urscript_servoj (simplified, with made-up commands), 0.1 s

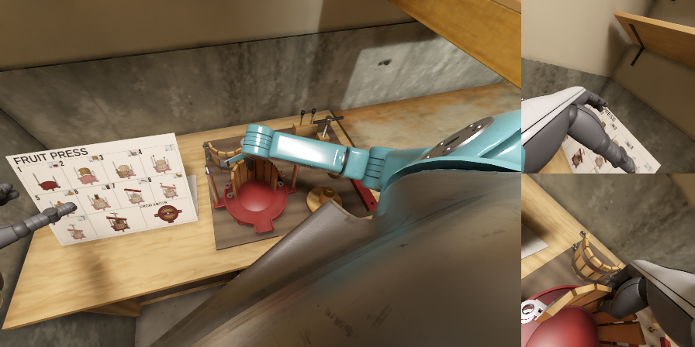R joints 18 39 -36 105 10 -81 68, 442 -297 132, -6 2 -100, 87 -49 -6, 2, tips 15 36 124, 22 53 125, 4 54 125. L joints 6 33 -26 144 -3 -61 113, 432 120 400, 55 -77 -32, -81 -59 1, 96, tips 15 12 123, 21 -106 124, 4 -106 125. Torso joints 465. Base. Head -39 55. Camera 82 -46 711, 44 -36 -82, -63 -77 0
right: servoj([0.3142, 0.6837, -0.6304, 1.8388, 0.1696, -1.4162, 1.1847])
right: rq_move(249)
right: set_thumb([0.015, 0.036, 0.124])
right: set_index([0.022, 0.053, 0.125])
right: set_middle([0.004, 0.054, 0.125])
left: servoj([0.1082, 0.5740, -0.4507, 2.5080, -0.0445, -1.0700, 1.9769])
left: rq_move(0)
left: set_thumb([0.015, 0.012, 0.123])
left: set_index([0.021, -0.106, 0.124])
left: set_middle([0.004, -0.106, 0.125])
set_torso([0.465])
set_base([0.000, 0.000, 0.0000])
set_head([-0.6863, 0.9614])

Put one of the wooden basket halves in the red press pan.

right: servoj([0.3108, 0.6830, -0.6313, 1.8412, 0.1678, -1.4175, 1.1867])
right: rq_move(255)
right: set_thumb([0.019, 0.067, 0.110])
right: set_index([0.019, 0.034, 0.116])
right: set_middle([0.005, 0.044, 0.120])
set_base([0.000, 0.000, -0.0001])
set_head([-0.6845, 0.9606])
